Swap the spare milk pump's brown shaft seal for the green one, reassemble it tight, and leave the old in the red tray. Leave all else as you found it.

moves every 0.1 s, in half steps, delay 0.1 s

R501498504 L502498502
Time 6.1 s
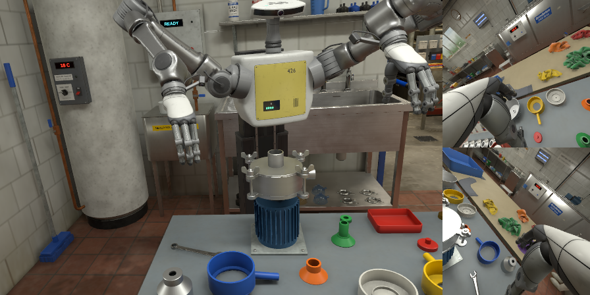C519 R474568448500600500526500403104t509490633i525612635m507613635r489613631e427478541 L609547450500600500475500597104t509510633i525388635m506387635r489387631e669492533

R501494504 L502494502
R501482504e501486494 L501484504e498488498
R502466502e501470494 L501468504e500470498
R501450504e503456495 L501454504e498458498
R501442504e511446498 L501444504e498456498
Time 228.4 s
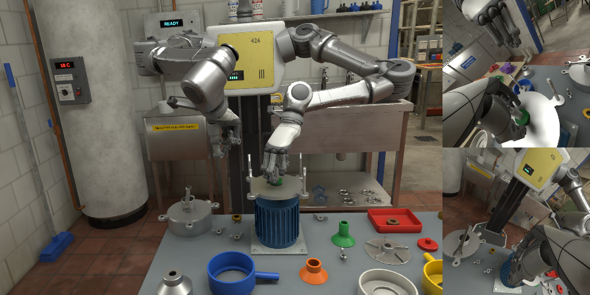C519 R496574450499600500542500591001t518539622i519564623m507548571r489545562e447511500 L532595462500600500557501582041t514477634i526419636m506421635r489457572e633540509

Rt498504499
Rt498504498 L498496502
Rt498504498
Rt498504498
Rt498504499 Lt501496500i500504500m500503500
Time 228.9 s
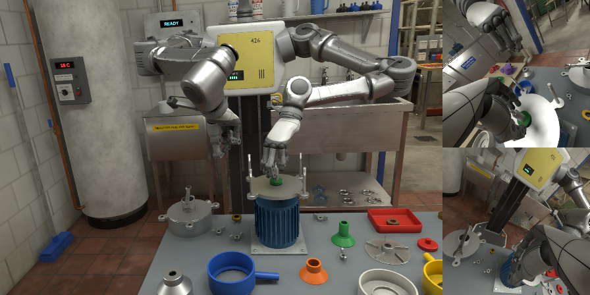C519 R496574450499600500542500591001t518539622i519564623m507548571r489545562e447511500 L532592463500600500558500582039t514477634i526422636m506421635r489457572e633538509

Rt498504499 Lt501493500i500508500m500506500
Rt498504499 Lt502490500i500511500m500509500
Rt498504499 Lt502490500i500506500m500511500
Rt498504499 Lt501496500i500506500m500505500
Rt498504499 Lt501497500m500505500
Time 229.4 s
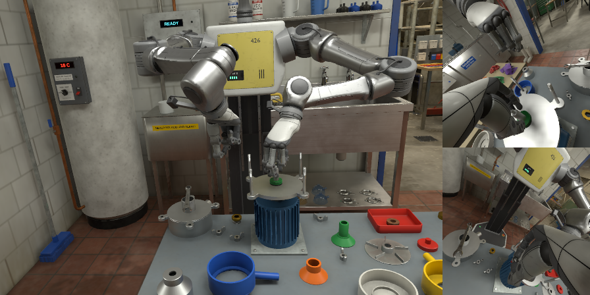C519 R496574450499600500543500591001t518539622i519564623m507548571r489545562e447511500 L532592463500600500558500582020t516467634i526432636m506430635r489457572e633538509

Rt498504498 Lt500495499i500505499m500502499r500500499
Rt498504498 Lt502481494i498510497m500509497r500500497
Rt498504499 L498502502t500500499i500501500m501500500r500499500
Rt498504499 L498506502t500502501i500498500m500499501r500500501
Rt498504499 L498512502t499503501
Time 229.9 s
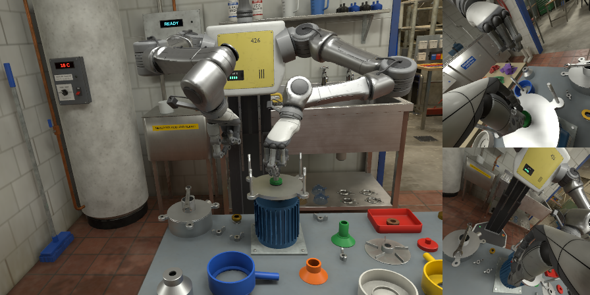C519 R496574451499600500542500591001t518539622i519564623m507548571r489545562e447511500 L532592463500600500558500582008t517461633i525437635m507436634r489457570e633539509

Rt498504499 L498518502i500501500
Rt498504499 L498520502t500493498i500504499m500504499r500500498e494506499
Rt498504498 L500518502t500499500i500500501m500501500r499500500e494504499
Rt498504498 L500518504i500498500r500500501e494508501
Rt498504498 L500522504502500498500r500500501e494514501
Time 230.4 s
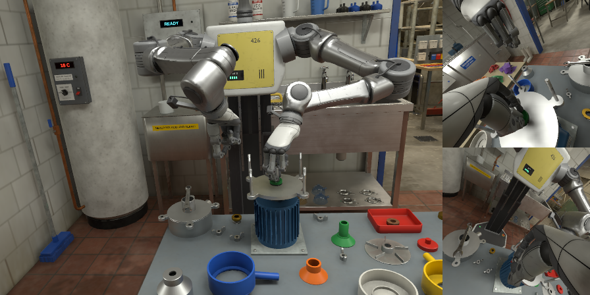C519 R496574451499600500542500591001t518539622i519564623m507548571r489545562e447510500 L532596462499600499558501582010t516463634i525438635m507437635r489457570e632540509

Rt498504499 L500528504t500501500i500497501m500498501
Rt498504499 L500530502m501498501
Rt498504499 L502532504
Rt498504499 L502534504i501495502
Rt498504499 L504536504i501494502
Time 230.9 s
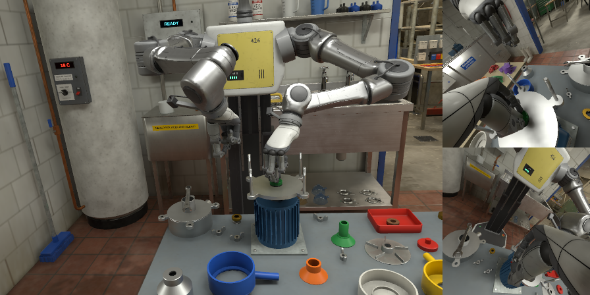C519 R496574451499600500542500591001t518539622i519564623m507548571r489545562e448511500 L532597462499600499558502582011t516465634i525439634m507437634r489457571e632541509

Rt498504499 Lt500498500i502493502m500496502
Rt498504499 L505528506i502492503
Rt498504498 L505516506t500497500i502491503m500495503
Rt498504498 L502510504t501494498i501497501m500500501
Rt498504498 L502510504t501488496i500502499m500504498r500500497
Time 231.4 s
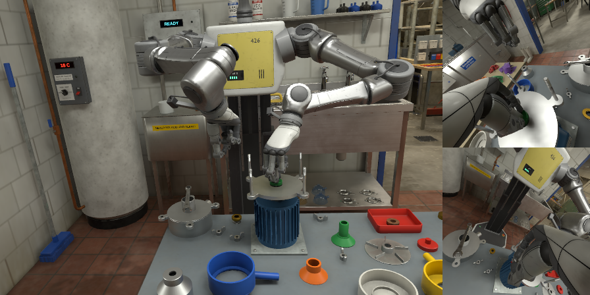C519 R496574451499600500542500591001t518539622i519564623m507548571r489545562e448511500 L532597462499600499558501582011t516464634i525438634m507436635r489457571e632541509

Rt498504499 Lt501488496
Rt498504499 Lt501489497m500503499r500500497
Rt498504499 Lt501485495i499504499m499505498r500500497
Rt498504499 L500504504t501493498i499502499m500502499r500500499
Rt498504499 L500496504t500501500i500499500m501500500r500500501
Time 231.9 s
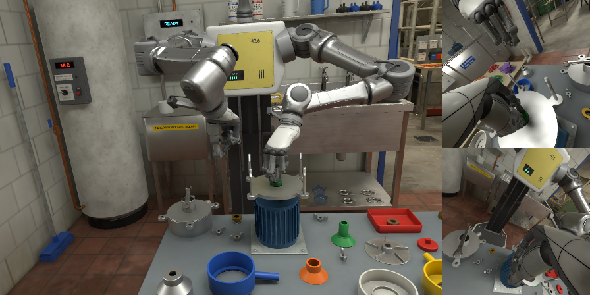C519 R496574451499600500543500591001t518539622i519564623m507548571r489545562e447511500 L532597462500600500558501582009t516463634i525438634m507437634r489457567e632541509

Rt498504499 L500482504m500499500r500500502
Rt498504499 L500462504t500502500m500499500
Rt498504498 L498448504t500502500i500499500m500499500
Rt498504498 L498444504i500499500m500499500
Rt498504498 L494442505t499505500i500495500m500495500e499460486
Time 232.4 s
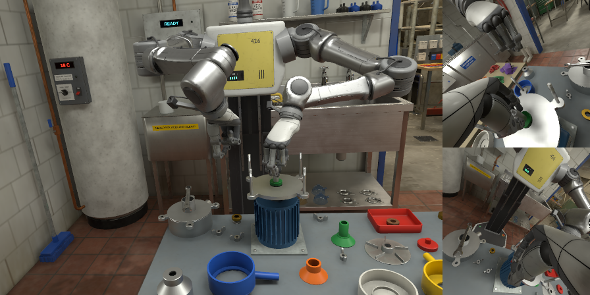C519 R496574450499600500542500591001t518539622i519564623m507548571r489545562e447511500 L532591463500600500558500582013t516464634i525436634m507435634r489457569e633537508

Rt498504499 L491440509500502500500t499509500i500490501m500490500r500500501e494458484
Rt498504499 L476442522500506500500t498511500i500487501m500488501r500500502e486464481
Rt498504499 L458448540500510500500t498511500i500487501m500488501r500500502
Rt498504499 L435464558500516500500
Rt498504499 L422486572500520500500r500500501
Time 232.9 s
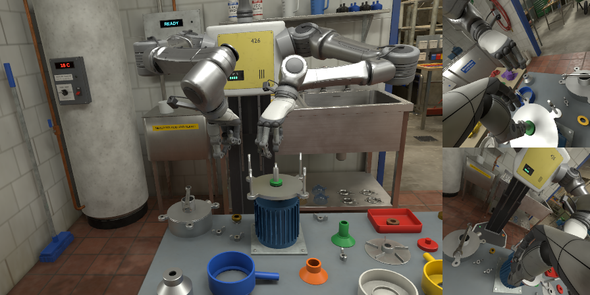C519 R496574450499600500543500591001t518539622i519564623m507548571r489545562e447511500 L528577467500600500561500580038t514476634i525422635m507422635r489457570e631529504

Rt498504499 L419514574500520498500t500502500
Rt498504499 L421538574500520500500
Rt498504498 L430564565500516500500
Rt498504498 L445584553502514500500e452566503
Rt498504498 L460600540502510500500e465570513
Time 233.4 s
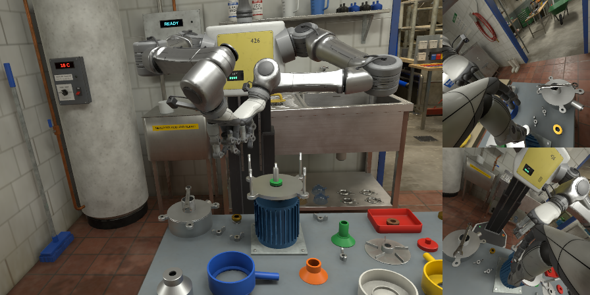C519 R495574450499600500542500591001t518539622i519564623m507548571r489545562e447511500 L508582484500600500573500568046t514480634i526418635m507418635r489457571e616537499

Rt498504499 L472610527500508502500e478574524
Rt498504499 L486616517e489578533
Rt498504499 L495618509e496574539
Rt498504499 L500620504e496570541
Rt498504499 L502618502e496564541
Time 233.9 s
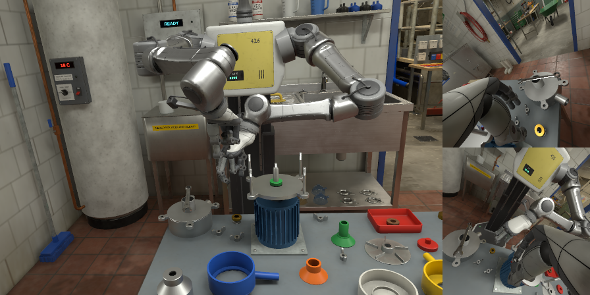C519 R496574450499600500542500591001t518539622i519564623m507548571r489545562e447511500 L502610490500600500577499564046t513480634i526418635m507418635r489457571e610556505

Rt498504499 L502608502
Rt498504499 L502592502
Rt498504498 L502566500
Rt498504498 L502536500
Rt498504498 L500514500
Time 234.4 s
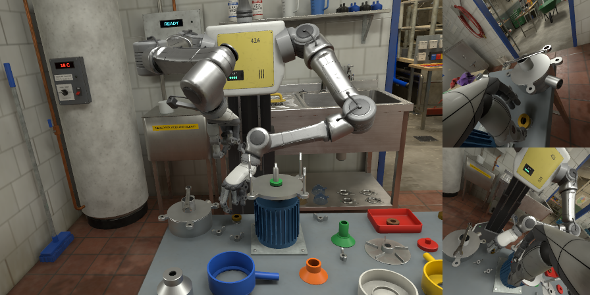C519 R495574450499600500543500591001t518539622i519564623m507548571r489545562e447511500 L502635490500600501577499564046t513480634i526418635m507418635r489457571e608569514

Rt498504499 L502504502
Rt498504499
Rt498504499
Rt498504499
Rt498504499
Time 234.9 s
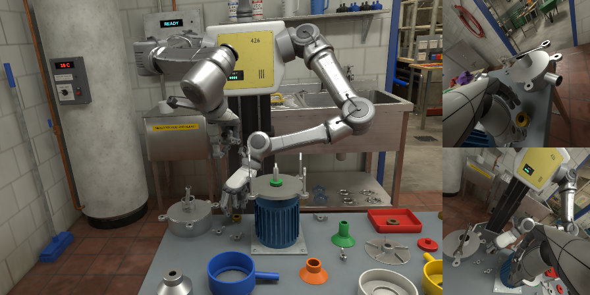C519 R496574450499600500543500591001t518539622i519564623m507548571r489545562e447511500 L502637490500600500577500564046t513480634i526418635m507418635r489457571e608571515

Rt498504499
Rt498504499
Rt498504499
Rt498504498 L502500500
Rt498504498
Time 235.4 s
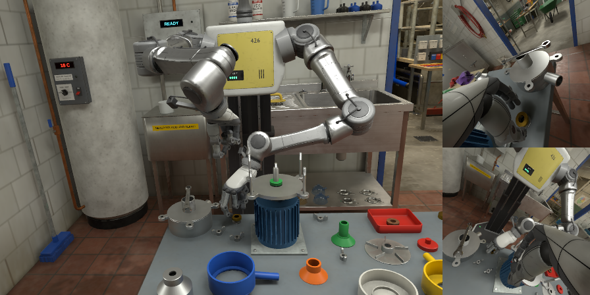C519 R496574450499600500542500591001t518539622i519564623m507548571r489545562e447511500 L502637490500600500577500564046t513480634i526418635m507418635r489457571e608571515

Rt498504498
Rt498504499
Rt498504499
Rt498504499
Rt498504499 L500502502
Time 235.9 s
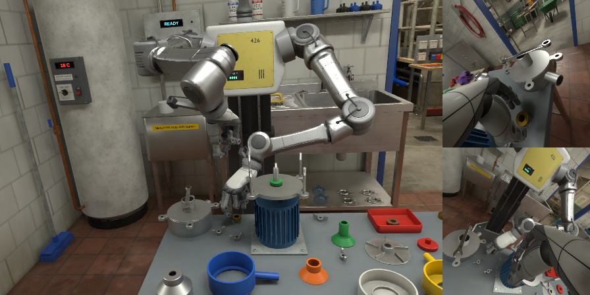C519 R496574450499600500542500591001t518539622i519564623m507548571r489545562e447511500 L502638490500600500577500564046t513480634i526418635m507418635r489457571e608571515

Rt498504499 L500508500
Rt498504499 L500520498
Rt498504498 L500526498
Rt498504498 L500528500
Rt498504499 L500526502
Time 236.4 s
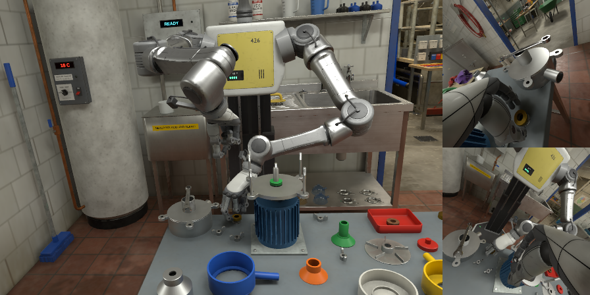C519 R496574450499600500542500591001t518539622i519564623m507548571r489545562e447511500 L502641489500600500577500564046t513480634i526418635m507418635r489457571e608572517

Rt498504499 L500520502
Rt498504499 L500514502
Rt498504499 Le495496494
Rt498504499
Rt498504498
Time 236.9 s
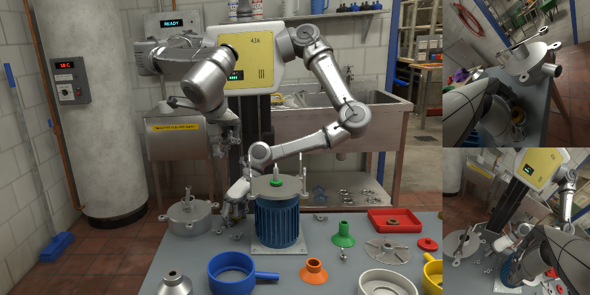C519 R496574451499600500543500591001t518539622i519564623m507548571r489545562e447511500 L502646489500600500577500564046t513480634i525419635m507418635r489457571e607574518

Rt498504498 Li500499500m500499500
Rt498504498 Lt500498500i500501500m500501500
Rt498504499 Lt501495500i500504500m500504500
Rt498504499
Rt498504499 Li500504500m500504500
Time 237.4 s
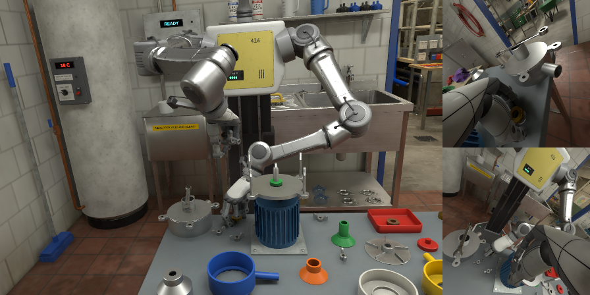C519 R496574451499600500543500591001t518539622i519564623m507548571r489545562e447511500 L502646489500600500577500564044t514479634i525419635m507419635r489457571e607574518

Rt498504499 Lt501496500i500504500m500504500
Rt498504499 Li500504500m500504500
Rt498504499 Lt501496500i500504500m500504500
Rt498504499 Lt501496500i500505500m500504500
Rt498504498 Lm500504500
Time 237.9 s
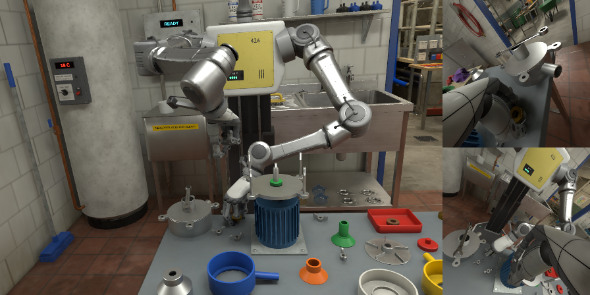C519 R496574451499600500543500591001t518539622i519564623m507548571r489545562e447511500 L502646489500600500577500564033t514475634i526425635m507427635r489457571e607574518

Rt498504498 Lt501496500i500505500m500504500
Rt498504498 Lt501496500i500505500m500504500
Rt498504499 Lt501495500i500505500m500504500
Rt498504499 Lt500499500i500505500m500499500
Rt498504499 Li500505500m500499500
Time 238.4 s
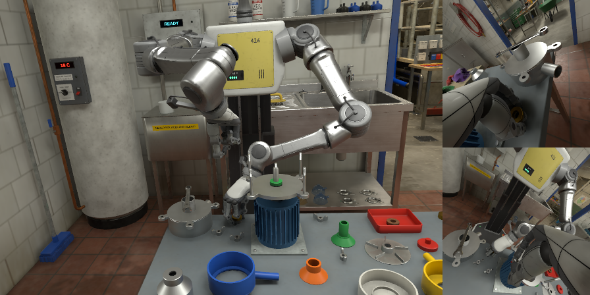C519 R496574451499600500542500591001t518539622i519564623m507548571r489545562e447511500 L502646489500600500577500564025t515473635i526431636m507432635r489457571e607574517

Rt498504499 Lt501494499i500502499m500503499
Rt498504499 Lt502484497i499505498m500508498r500500498
Rt498504499 Lt502476493i498509497m499511496r500500497
Rt498504499 Lt503475492i498510497m499510496r500500497
Rt498504498 Lt502475492i498511496m499511495r500500497
